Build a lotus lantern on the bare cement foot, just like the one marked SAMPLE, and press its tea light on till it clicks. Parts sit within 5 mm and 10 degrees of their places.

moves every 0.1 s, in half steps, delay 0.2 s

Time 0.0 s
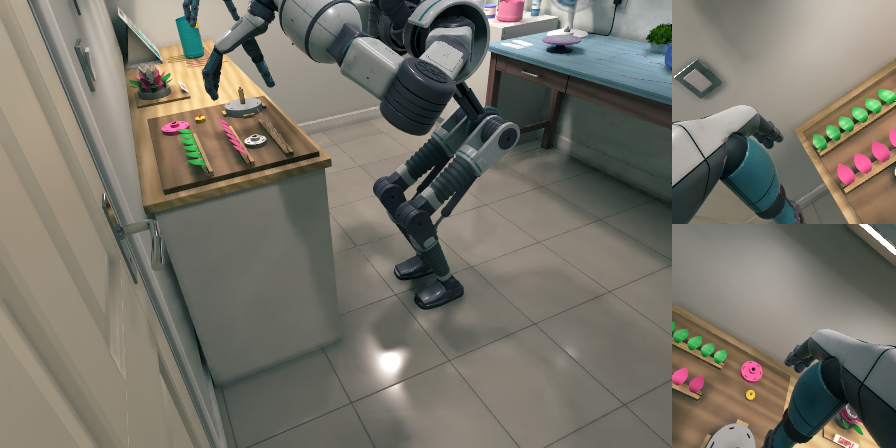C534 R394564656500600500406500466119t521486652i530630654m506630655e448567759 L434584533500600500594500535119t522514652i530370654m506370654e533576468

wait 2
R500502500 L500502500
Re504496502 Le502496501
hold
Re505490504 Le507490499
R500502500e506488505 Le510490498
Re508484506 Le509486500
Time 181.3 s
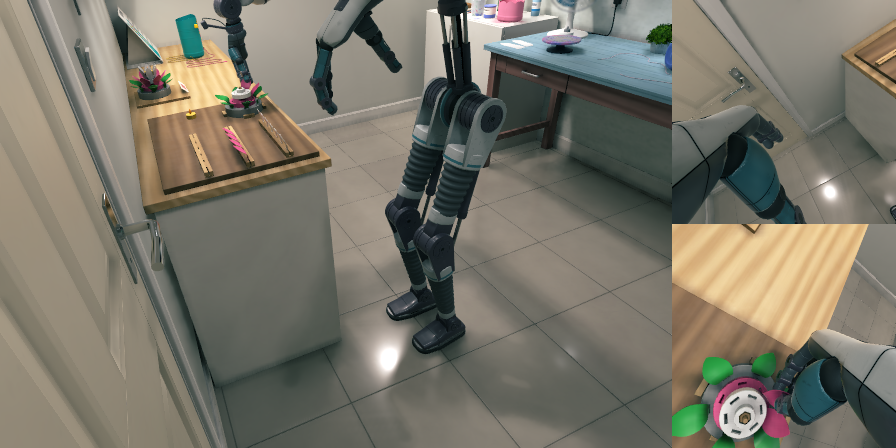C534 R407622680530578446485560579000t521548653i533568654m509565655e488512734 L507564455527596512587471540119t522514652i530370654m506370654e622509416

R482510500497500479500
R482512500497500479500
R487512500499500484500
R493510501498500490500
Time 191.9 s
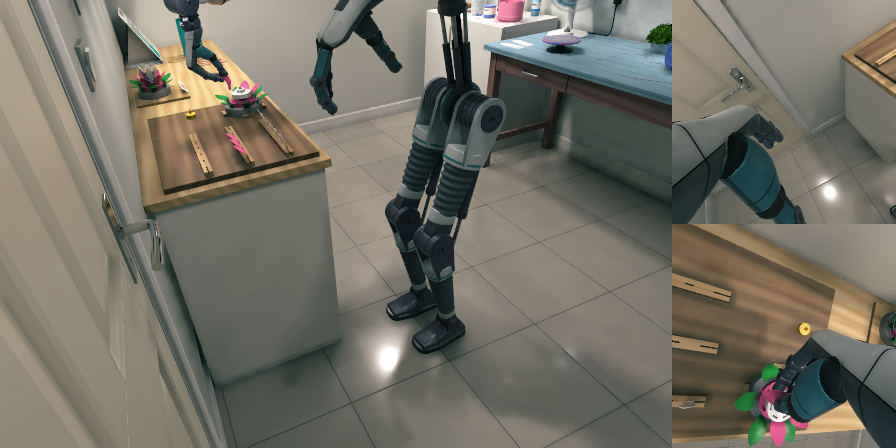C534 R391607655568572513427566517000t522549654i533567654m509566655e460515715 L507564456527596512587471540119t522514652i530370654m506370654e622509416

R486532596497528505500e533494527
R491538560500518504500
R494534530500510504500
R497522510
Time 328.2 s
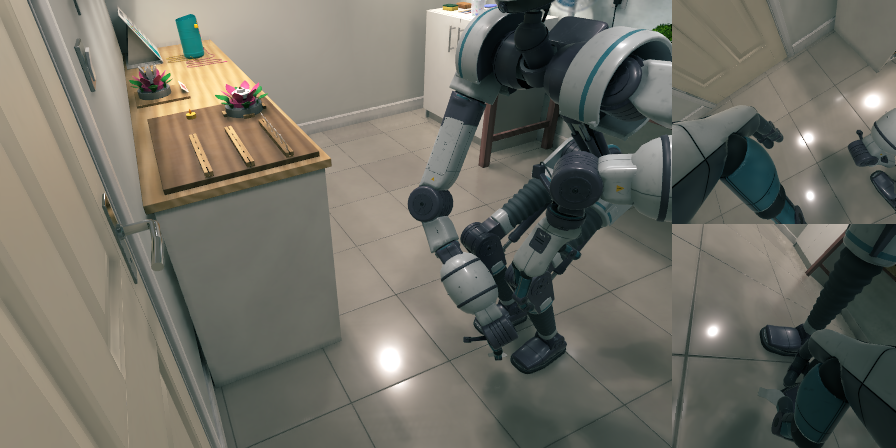C534 R617820515521598498526496596007t524539633i527577635m509554592e561698564 L599665432548584523576446536119t522514652i530370654m506370654e698581385

hold
Rt500504499i500497499m500500498
Rt500501500i500498500m500500501
Rt500501500i500499500m499500500
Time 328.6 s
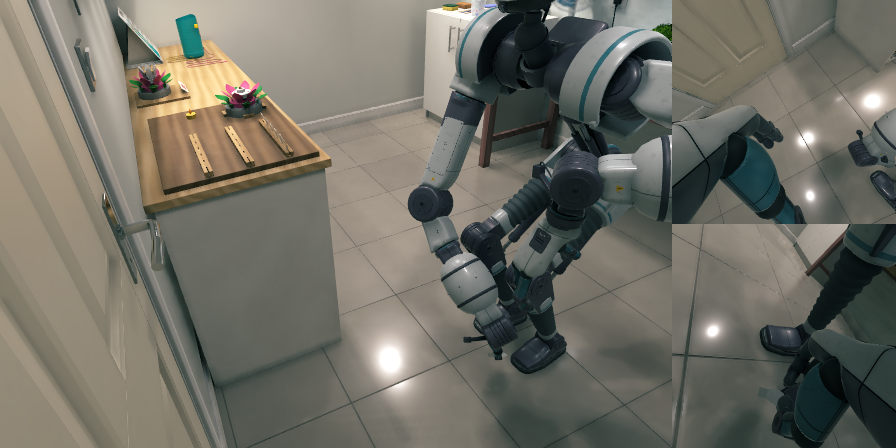C534 R617820515521598498526496596005t524541633i527577635m509555592e561698564 L599665432548584523576446536119t522514652i530370654m506370654e698581385

Rt500499501m500500501
Rt500500499i500499500
Rt500499500i500500501m500500501
hold
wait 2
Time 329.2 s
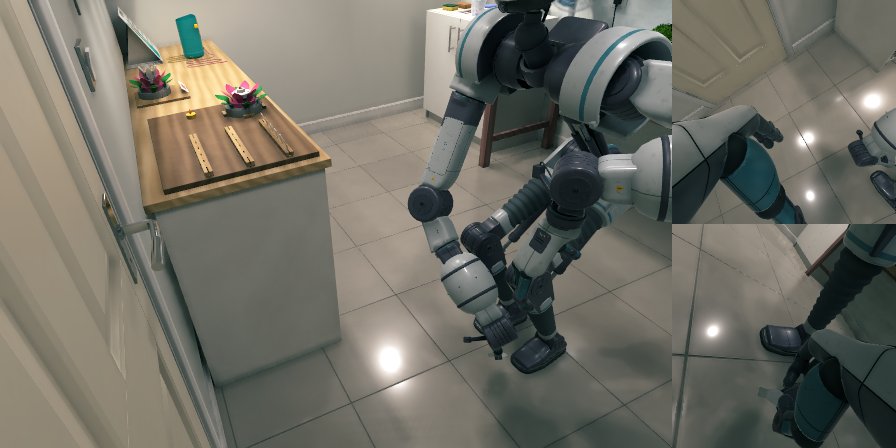C534 R617820515521598498526496596003t524541633i527575635m509554593e561698564 L599665432548584523576446536119t522514652i530370654m506370654e698581385

hold
hold
hold
Re486494488
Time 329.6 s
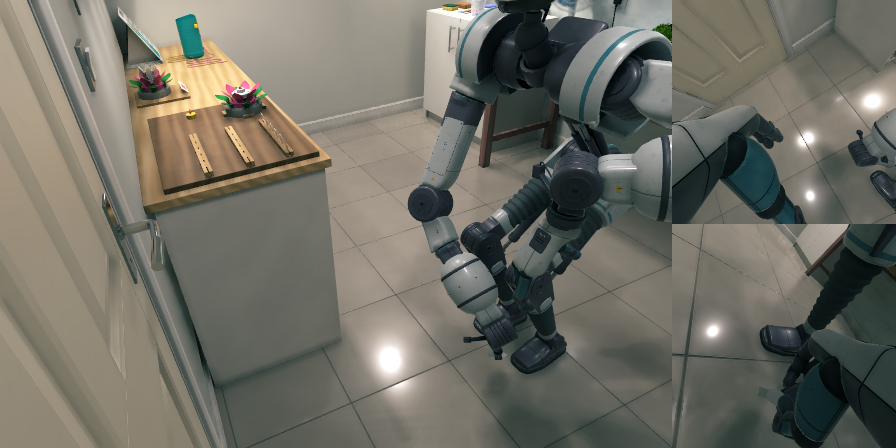C534 R617820515521598498526496596004t524541633i527576636m508554593e561698564 L599665432548584523576446536119t522514652i530370654m506370654e698581385

Re477488478
Re477484473
R501504503501498503500
R505508504503496508500
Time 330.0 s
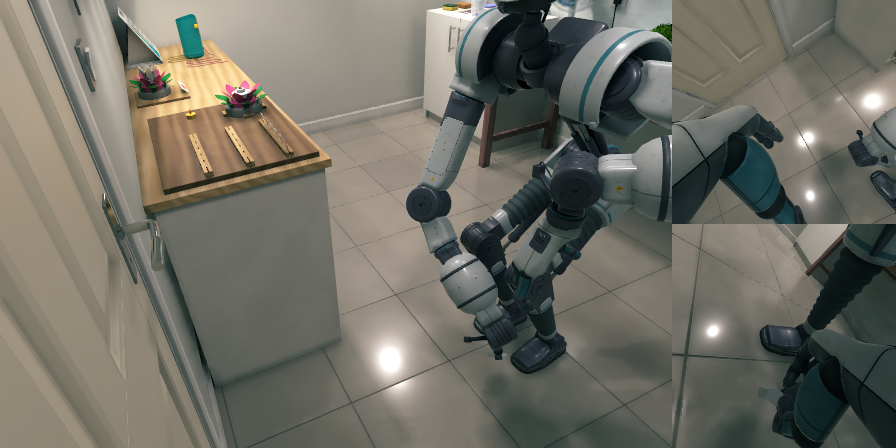C534 R617820515521598498526497596004t524541633i527576636m508554593e558696560 L599665432548584523576446536119t522514652i530370654m506370654e698581385

R510514507505494513500e535512493
R512518508507492517500e552520494
R513520511507492517500e550516489
R508518506505494513500e535506479
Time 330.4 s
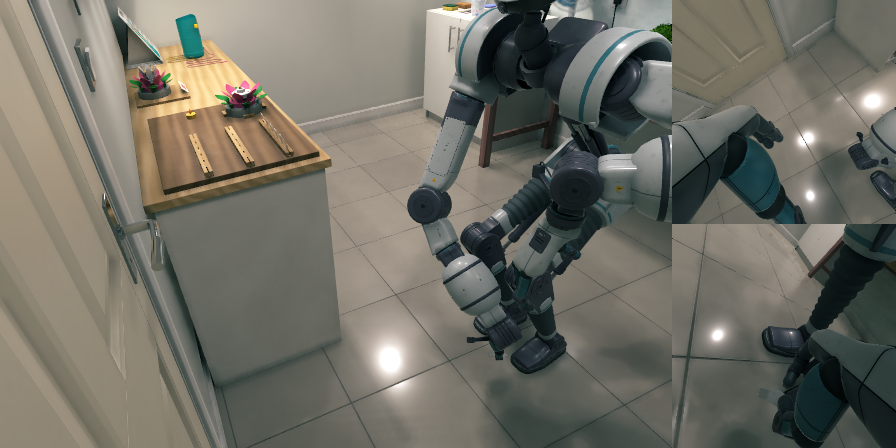C534 R618822516514599501523496597004t524541633i527576636m508554593e564698558 L599665432548584523576446536119t522514652i530370654m506370654e698581385

R503516504503496508500e520500481
R500512500
R501508498
R500506500
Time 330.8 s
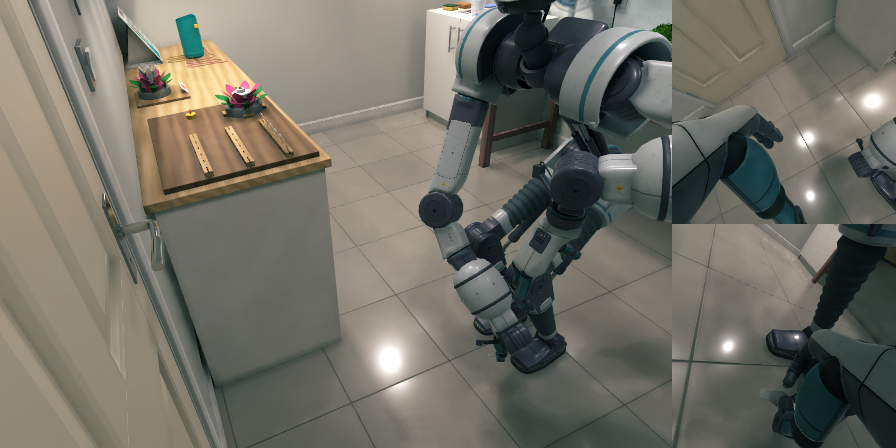C534 R619826517507600504520494598004t524541633i527576636m508554593e569699555 L599665432548584523576446536119t522514652i530370654m506370654e698581385

R502504501
R500504500
R499502497500504500500
R496500494500510500500e504504511
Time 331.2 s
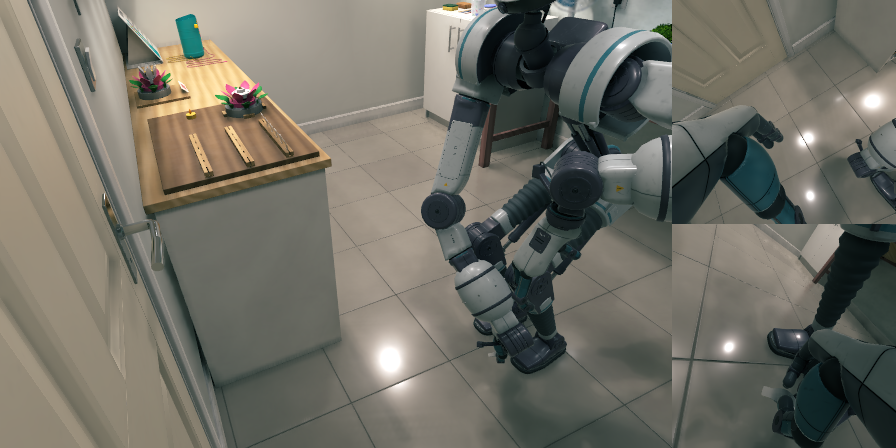C534 R619827517506600504520494598004t524541633i527576636m508554593e570699554 L599665432548584523576446536119t522514652i530370654m506370654e698581385

R495500491500512500500t500500501e506506514
R496502489500514500500e508508515
R495502488499514502500e507506512
R493502488499514502500e506506514
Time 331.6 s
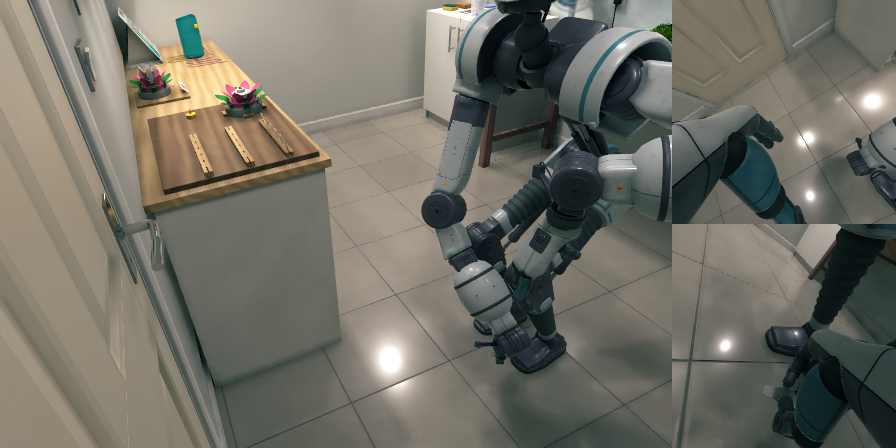C534 R618827516507600504526494596004t524541633i527576636m508554593e571700556 L599665432548584523576446536119t522514652i530370654m506370654e698581385

R493500488498512499500i500499499e507506512
R496500489498512499500e509506513
R495502488500514500500i500498499e508504511
R495502488500514500500e508506511
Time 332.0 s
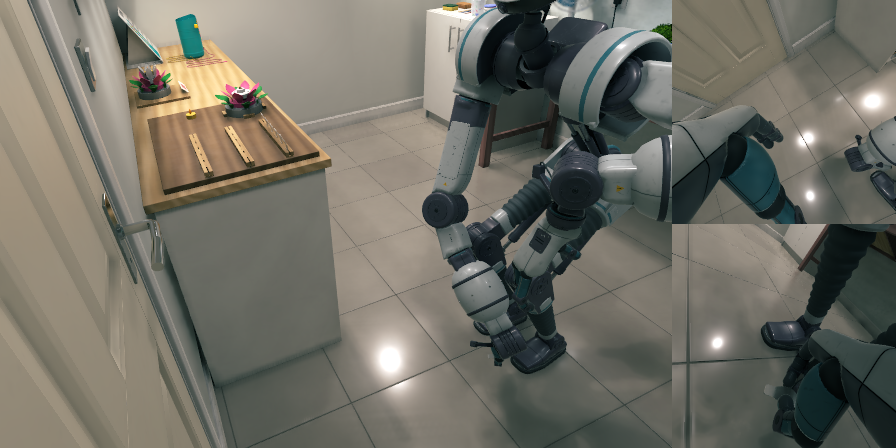C534 R617827513507600503535495593003t524542633i526576635m508554593e573701559 L599665432548584523576446536119t522514652i530370654m506370654e698581385

R495502493500510500500t501499500e505504509
Re505502504
hold
hold
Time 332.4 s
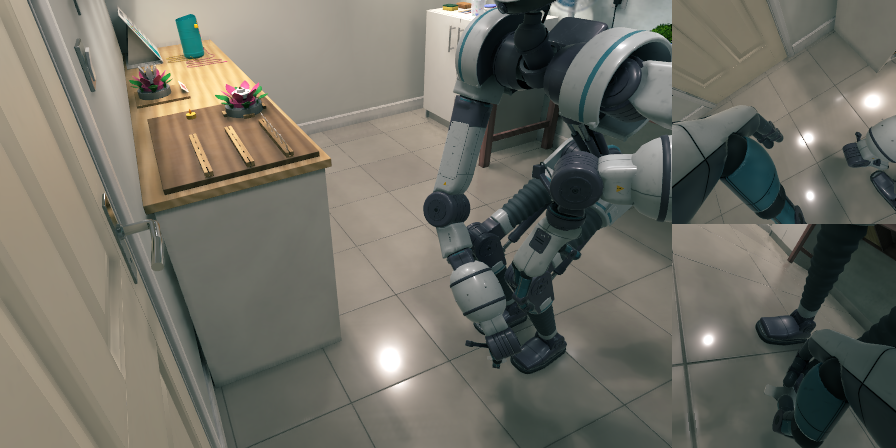C534 R616827511507600503543495590003t524541633i527575635m508554593e574702560 L599665432548584523576446536119t522514652i530370654m506370654e698581385

R497500496500506500500i500499500
R496500494500512500500e506504510
R495502491500516500500
R497502492500516500500e513506515
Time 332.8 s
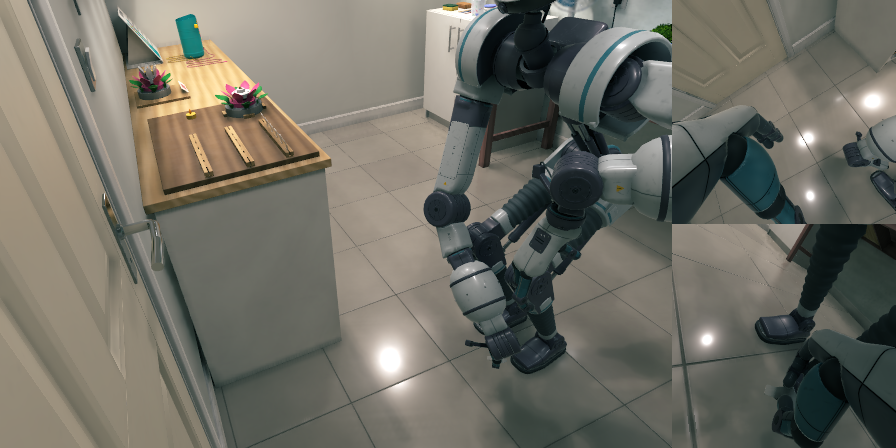C534 R616827511507600502546495589004t525541633i527575635m508554593e574702561 L599665432548584523576446536119t522514652i530370654m506370654e698581385

R495502491500514500500t499500500
R496502494500514500500
R495500491497516501500t499500501
R495500491498516499500
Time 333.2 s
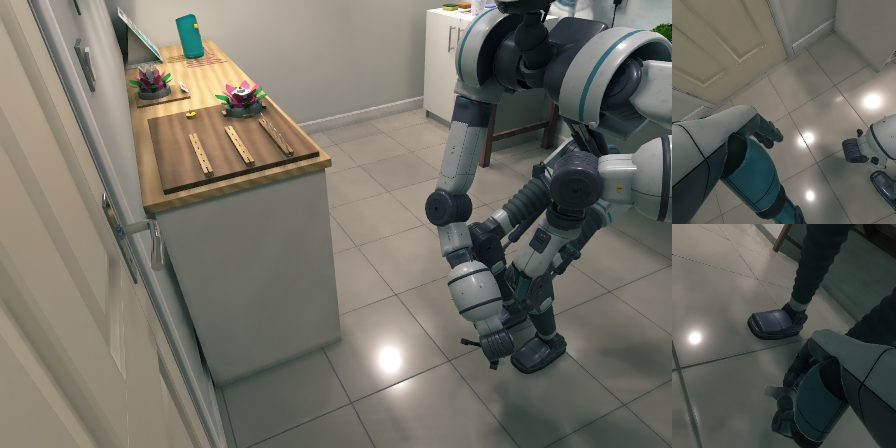C534 R615827509508600502555494583003t524541633i527575635m508554593e576703563 L599665432548584523576446536119t522514652i530370654m506370654e698581385

R495502493500516500500
R493502492500514500500
hold
R498502499500504500500
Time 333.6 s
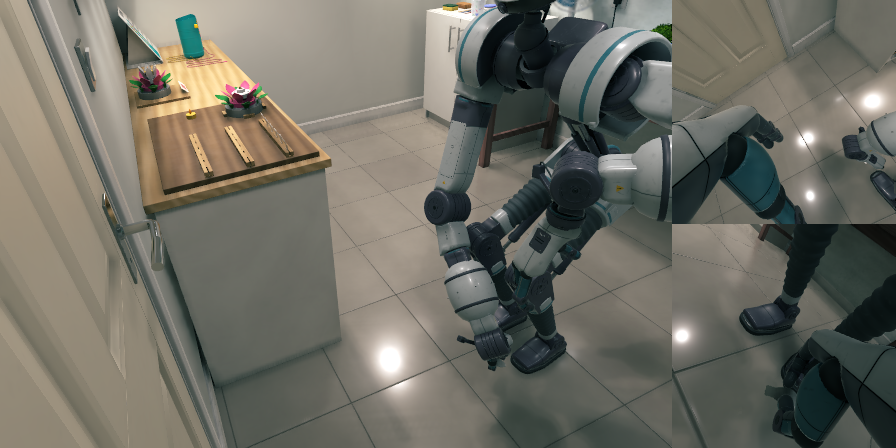C534 R614827507507600501564495577003t524542633i527575635m508554593e575703565 L599665432548584523576446536119t522514652i530370654m506370654e698581385

Rt500499501
hold
R500502500500498500500t501497501i500501500
R499502497502494501500t501495500i500502500
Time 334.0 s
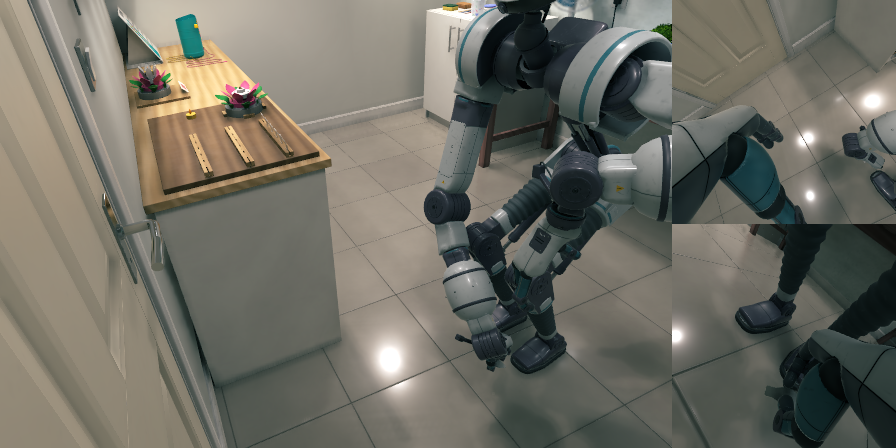C534 R614827507507600501566495575003t524542633i527575635m508554593e575703565 L599665432548584523576446536119t522514652i530370654m506370654e698581385

R497502496501492503500
R497502496502490501500t500494501i499504500
R499500497502490501500t500499500i500502500
R499500493500490500500t500498500i500504500
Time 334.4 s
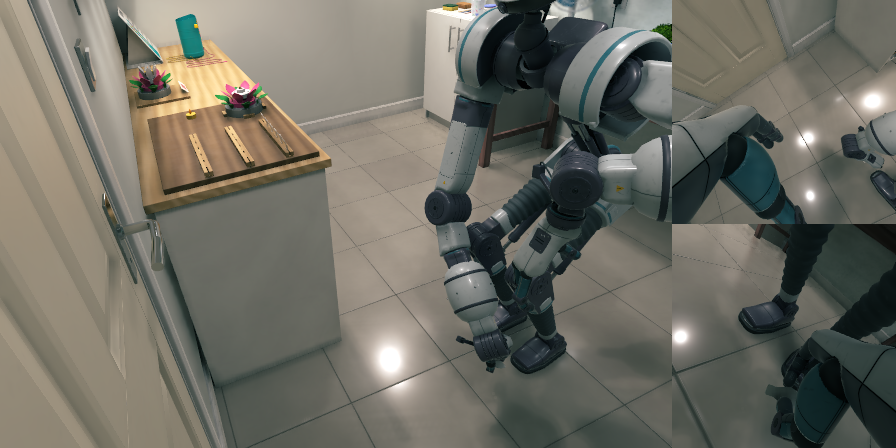C534 R613828507506600502563495578009t524537633i526578635m508554593e576703563 L599665432548584523576446536119t522514652i530370654m506370654e698581385

R498500495501492498500i500503500
R499500497503494499500
hold
hold
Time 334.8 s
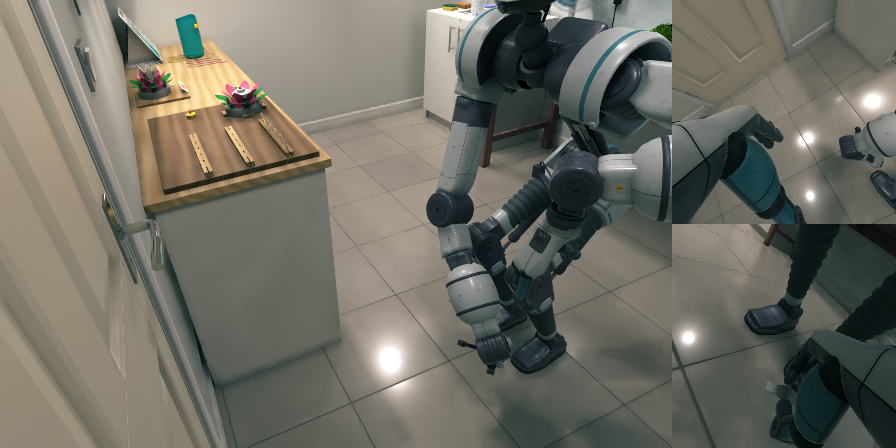C534 R613827506507600503558494581013t524535633i526582635m508554593e577702560 L599665432548584523576446536119t522514652i530370654m506370654e698581385

hold
hold
hold
hold
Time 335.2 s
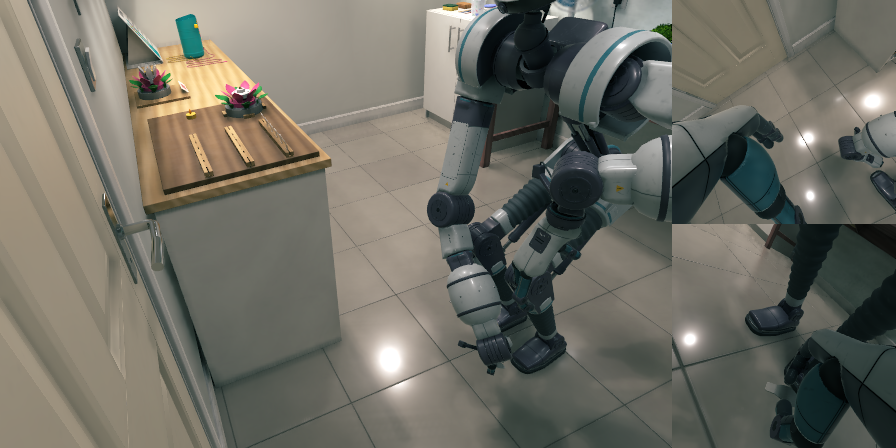C534 R613827506507600503558494581013t524535633i526582635m508554593e577702559 L599665432548584523576446536119t522514652i530370654m506370654e698581385

hold
hold
hold
hold
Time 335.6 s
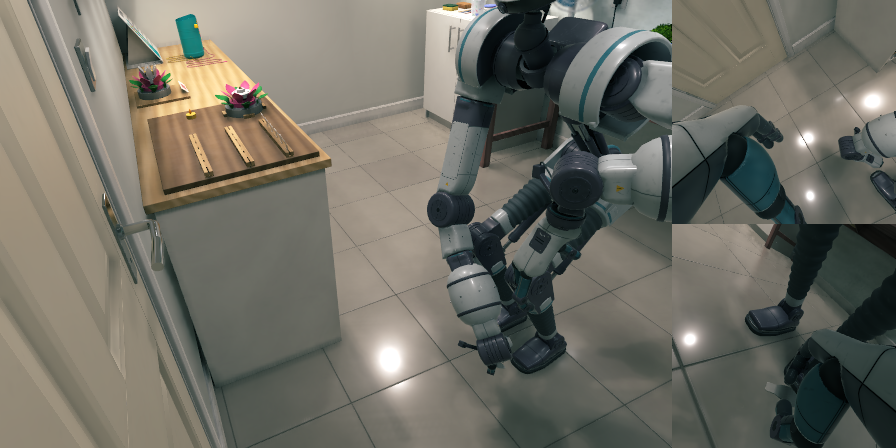C534 R613827506507600503558494581013t524535633i526582635m508554593e577702559 L599665432548584523576446536119t522514652i530370654m506370654e698581385

hold
hold
hold
hold
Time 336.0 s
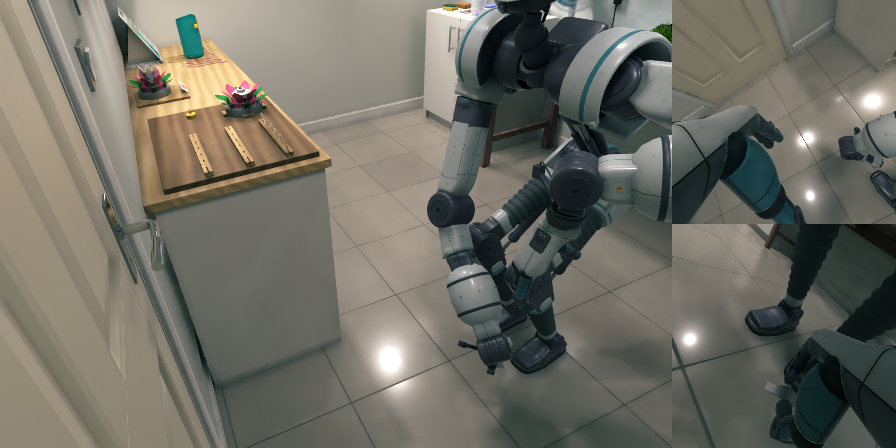C534 R613827506507600503558494581013t524535633i526582635m508554593e577702559 L599665432548584523576446536119t522514652i530370654m506370654e698581385

hold
hold
hold
hold
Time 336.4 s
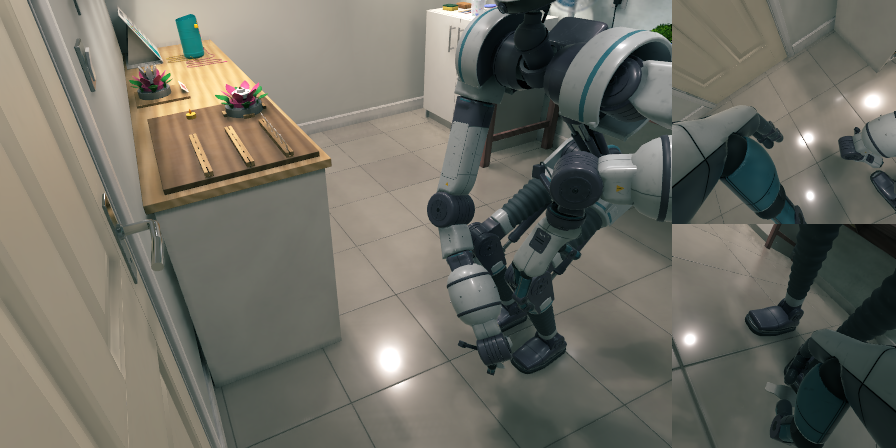C534 R613827506507600503558494581013t524535633i526582635m508554593e577702559 L599665432548584523576446536119t522514652i530370654m506370654e698581385

R501500498501498503500t500501500i500499500
R499500497504496506500m500500499
R500500496t500504499i500497499m500500497
R500500496t500503500i500497500m500499500
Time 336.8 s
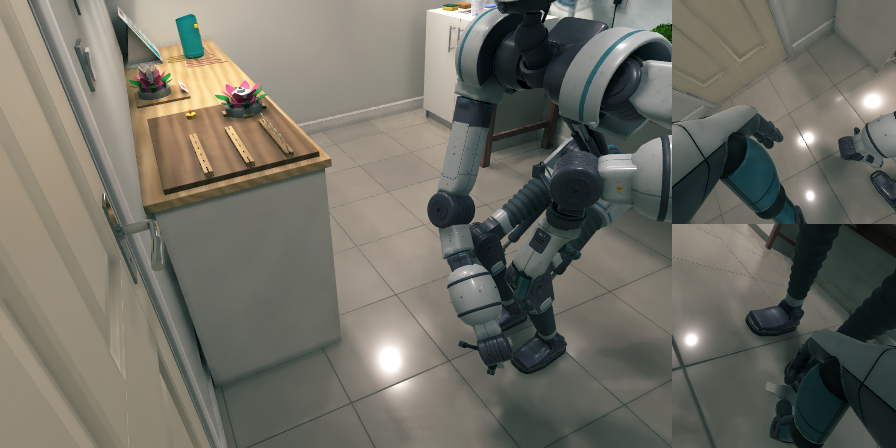C534 R613828506505600504557494582012t524535633i526581635m508554593e578702558 L599665432548584523576446536119t522514652i530370654m506370654e698581385

Rt500501499i500498499m500500501
Rt500498500i500499500
hold
Rt500501500i500498500m500500498
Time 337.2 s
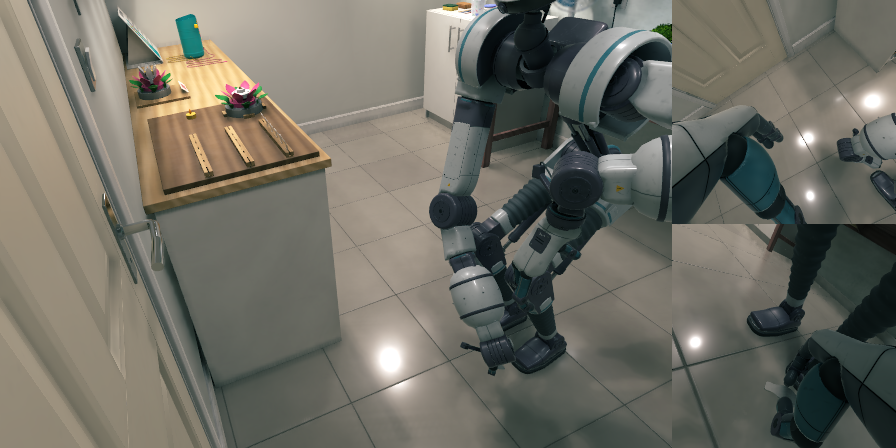C534 R613828505504600505556494582009t524537633i526579635m508554593e578702557 L599665432548584523576446536119t522514652i530370654m506370654e698581385

Rt500499500i500501500m500500501
Rt500502500i500498500m500500499
Rt500503499i500497499m500500496
R498500499
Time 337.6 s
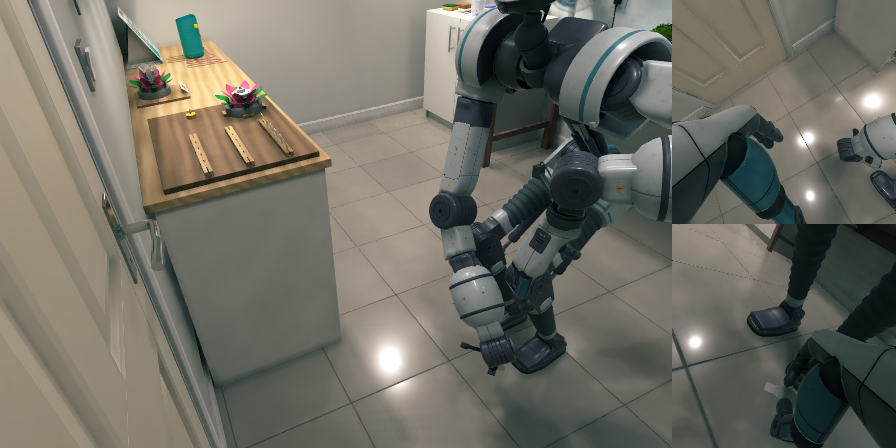C534 R613828505504600505556494582010t524536633i526578635m509554593e578702557 L599665432548584523576446536119t522514652i530370654m506370654e698581385

R499502497t500504499m500500496
R497502496m500500496
Rm500500496
R499500497m500500496
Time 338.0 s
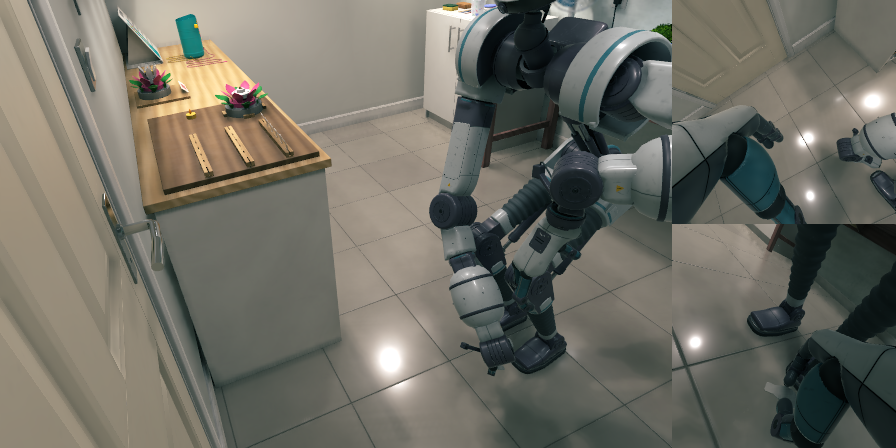C534 R613828505504600505557494582009t524537633i526578635m509554587e578702556 L599665432548584523576446536119t522514652i530370654m506370654e698581385

hold
Rm500501497
hold
Rt501503499
R498502499504500497500m500500501
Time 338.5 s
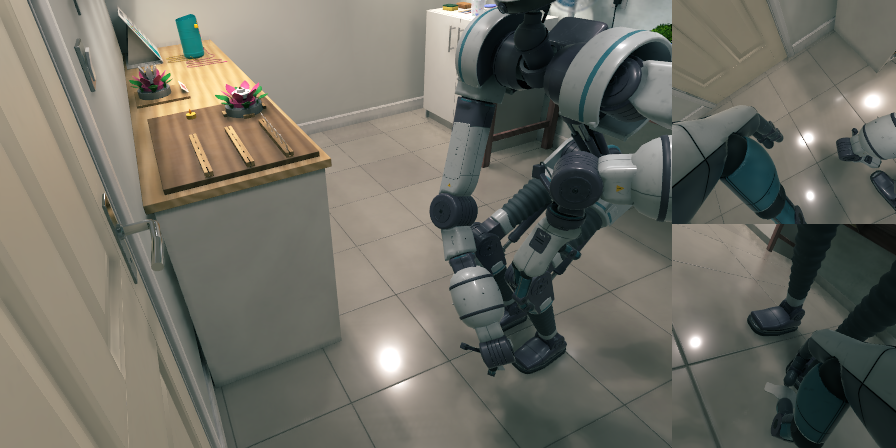C534 R613828504504600505557494582010t524537633i526578635m509555581e578702556 L599665432548584523576446536119t522514652i530370654m506370654e698581385

R498502499509500495500
R499504497511500492500
R498504499511500492500
R500502500t499500500i500501500m500500508
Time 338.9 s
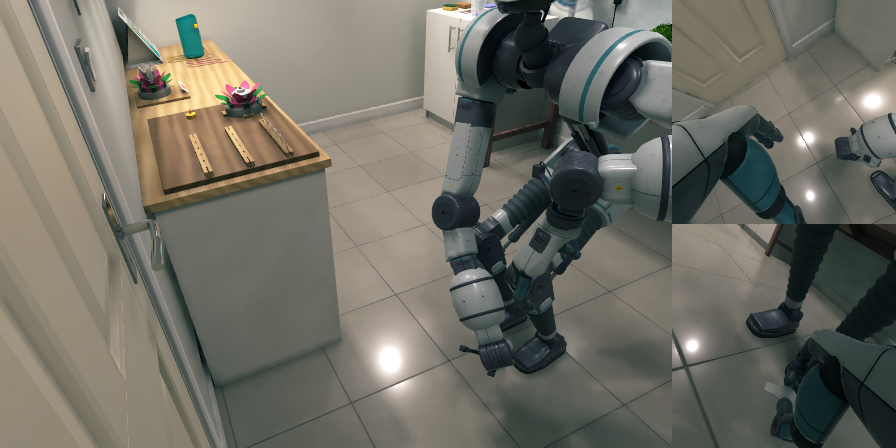C534 R612828504507599510556488582008t525538633i526577635m509555582e581701552 L599665432548584523576446536119t522514652i530370654m506370654e698581385

hold
Ri499502501m500500507
Rt500500501i500501501m500499504
Rm500500502
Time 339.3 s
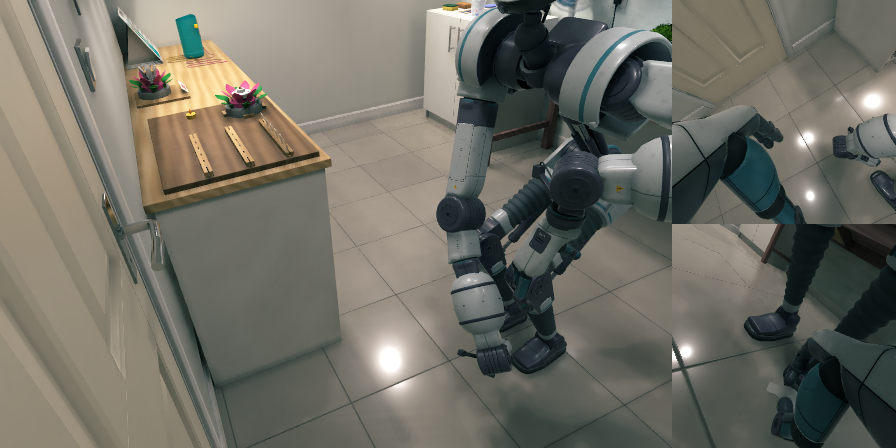C534 R613828505509599512556485581009t524538633i526578635m509555590e582700549 L599665432548584523576446536119t522514652i530370654m506370654e698581385

Rm500500502
hold
hold
Rt500501500i500499500
